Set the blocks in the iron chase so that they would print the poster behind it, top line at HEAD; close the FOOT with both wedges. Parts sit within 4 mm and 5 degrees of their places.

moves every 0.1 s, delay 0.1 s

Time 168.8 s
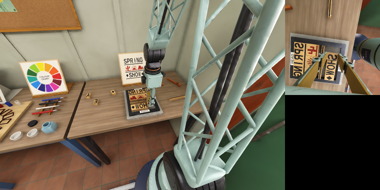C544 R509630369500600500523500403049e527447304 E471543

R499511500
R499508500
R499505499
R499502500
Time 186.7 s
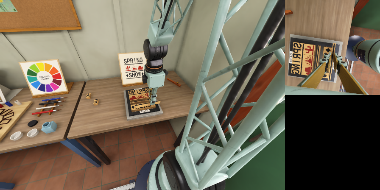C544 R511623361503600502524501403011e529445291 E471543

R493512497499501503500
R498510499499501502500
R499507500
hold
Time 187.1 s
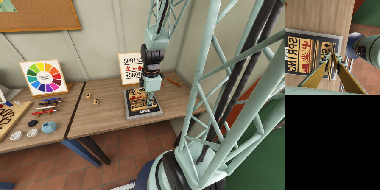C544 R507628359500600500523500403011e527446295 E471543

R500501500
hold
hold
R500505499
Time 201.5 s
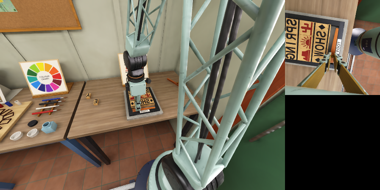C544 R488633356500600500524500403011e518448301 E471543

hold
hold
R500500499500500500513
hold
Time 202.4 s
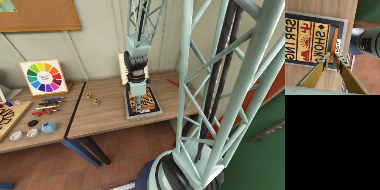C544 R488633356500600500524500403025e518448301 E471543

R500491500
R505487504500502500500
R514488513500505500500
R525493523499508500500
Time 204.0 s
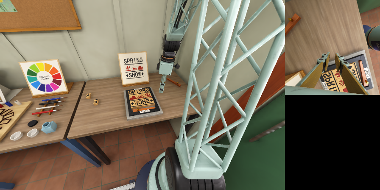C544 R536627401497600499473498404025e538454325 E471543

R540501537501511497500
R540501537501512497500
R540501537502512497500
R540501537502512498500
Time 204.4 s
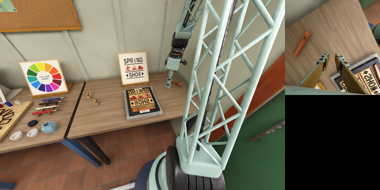C544 R553627418498600498457498410025e545459336 E471543

R540501536501512498500
R539501536501511498500
R536501533502511498500
R531503528502512498500
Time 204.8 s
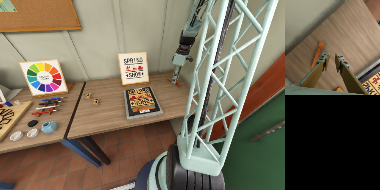C544 R570627434498600498441498419025e554466347 E471543

R524506523502512498500
R516509516501510498500
R509511508501507498500
R504511504502504498500
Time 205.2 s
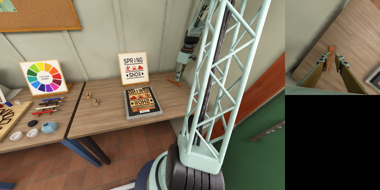C544 R580629444498600499429498430025e559471355 E471543

R501509500
R500506500
hold
hold
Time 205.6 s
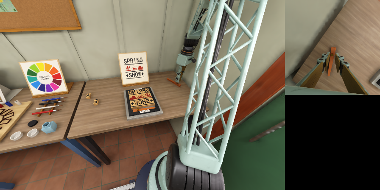C544 R582633445500600500426500433025e560473357 E471543

hold
R501504501
R502508501
R501511501
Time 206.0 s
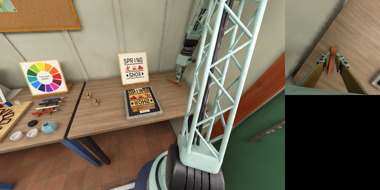C544 R582634445500600500426500433025e560473357 E471543

R500510500500499500500
R500507500
R500502500500500500500
hold
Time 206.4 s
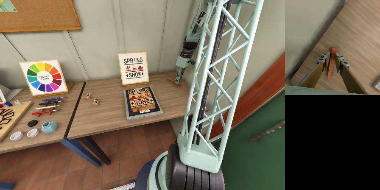C544 R582638445500600500427500432025e561475360 E471543

hold
R500500500500500500475
hold
hold
hold
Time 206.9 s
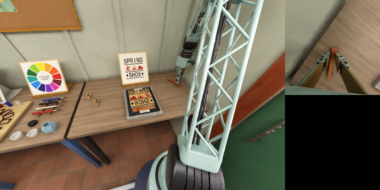C544 R582638445500600500427500432019e561475359 E471543

hold
hold
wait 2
R500491500
R499479499500499500500
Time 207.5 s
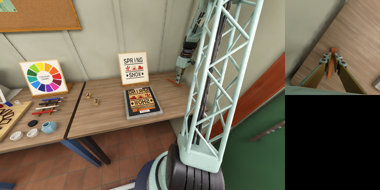C544 R582638445500600500427500432011e560474359 E471543

R495467495500496500500
R488463489500492500500
R477469479499489500500
R468479469499487500500
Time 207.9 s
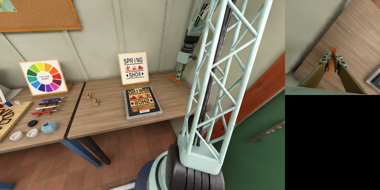C544 R579625443500600501431501428011e558468351 E471543

R462491465499487500500
R461496463499487501500
R461500463498486501500
R461500462497486502500
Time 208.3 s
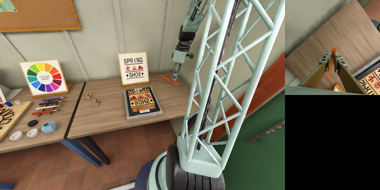C544 R562620426502600502449503414011e546458333 E471543

R460500463498486502500
R460501463498486502500
R460500462498487502500
R461500463498487502500
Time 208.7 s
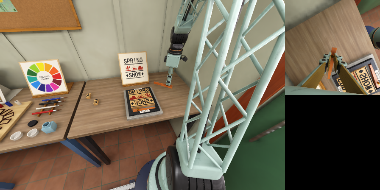C544 R547620411502600502466502406011e541454325 E471543

R461500462498486502500
R460501463498486502500
R460500463498486502500
R460500463498486502500
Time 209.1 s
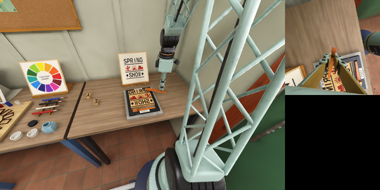C544 R530620395502600502486502401011e534449312 E471543

R463500465498486502500
R467502468498486503500
R473504474498487503500
R479506481498487503500
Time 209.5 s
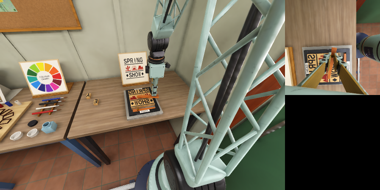C544 R515620379502600502508502400011e529447301 E471543

R487509489498490502500
R494511495498494502500
R498511499
R500507500500499501500
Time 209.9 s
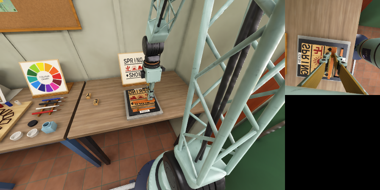C544 R509624373501600501523500403011e527447301 E471543

R500504500
hold
hold
hold
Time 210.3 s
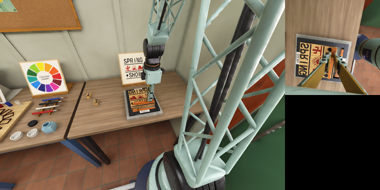C544 R508626373500600501523501403011e527447303 E471543

R503500488
R505501478
R505501480
R502502490
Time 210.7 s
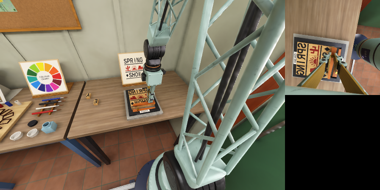C544 R510626368500600501523501403011e528447300 E471543

R501505497
R500508501
R499506503
R499501503500501500500
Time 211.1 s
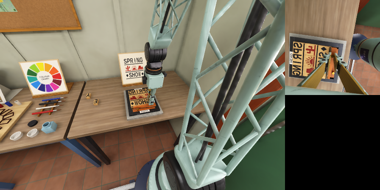C544 R510628366500600500523500403011e528447300 E471543

R500500502
hold
R500503501
R500505501
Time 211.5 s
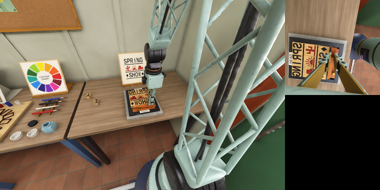C544 R510629366500600500523500403011e527447302 E471543

R500508501
R500508500
R499506500
R498504500
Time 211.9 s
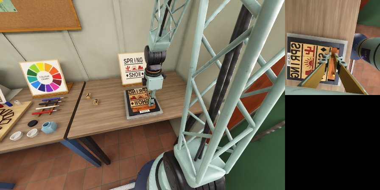C544 R510632366500600500523500403011e527448304 E471543

R496502500
R495501499
hold
R498501500
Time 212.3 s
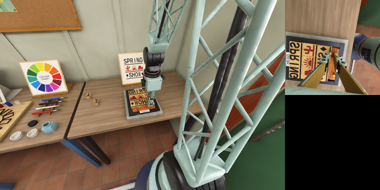C544 R509633366500600500523500403011e526448306 E471543

hold
hold
hold
R500500500500500500513
hold
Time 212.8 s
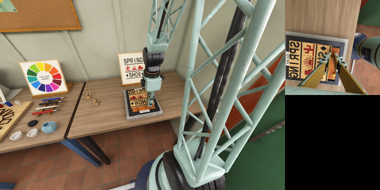C544 R509633366500600500523500403011e526448306 E471543

hold
hold
hold
R500500500
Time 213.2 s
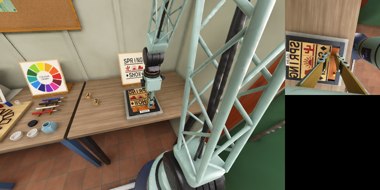C544 R508633366500600500523500403025e526448306 E471543

R500497500
R500491500
R501482500
R501473501
R505467503
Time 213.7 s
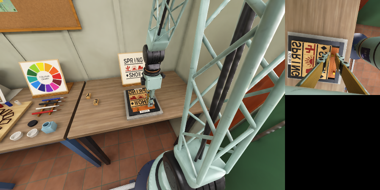C544 R509627366500600500523500403025e528446298 E471543

R512463507
R521467513
R530474517
R536483520
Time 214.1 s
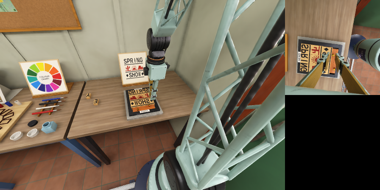C544 R514614369499600501523501403025e532444288 E471543

R538491522
R539497522
R540500523
R539500523
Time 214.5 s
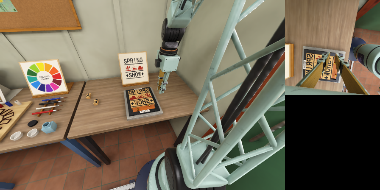C544 R529608378498600500523500403025e536445291 E471543

R540501522
R536501520
R528501516
R517501510
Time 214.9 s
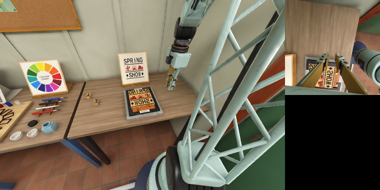C544 R546608388497600499523500403025e540446300 E471543

R507501504
R502500501
hold
hold
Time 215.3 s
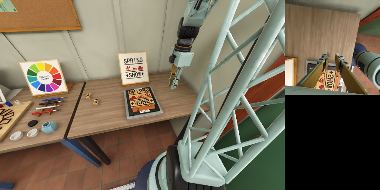C544 R550608391499600500523500403025e541447302 E471543

hold
hold
hold
hold
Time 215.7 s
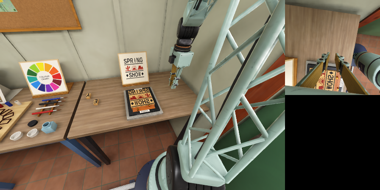C544 R550608391500600500523500403025e541447302 E471543

hold
hold
hold
hold
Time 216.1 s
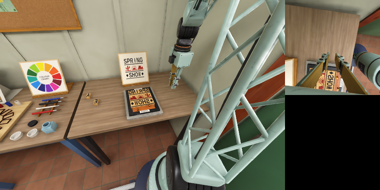C544 R550608391500600500523500403025e541447302 E471543

hold
hold
hold
hold
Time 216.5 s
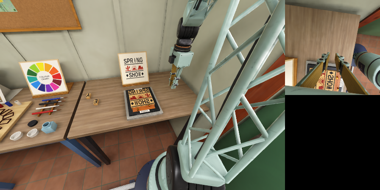C544 R550608391500600500523500403025e541447302 E471543

done
